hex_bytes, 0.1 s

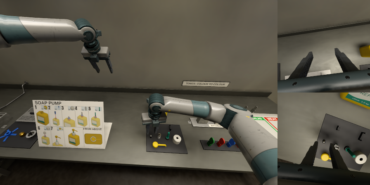R 80 602 356, -1 100 2, 99 1 13, 40. L -215 305 600, 2 91 42, 100 0 -5, 75. Base. Camera 682, 0 63 78, 100 0 0

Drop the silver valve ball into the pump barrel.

7F88028037F07FD808B078008008008008008006AA800800800
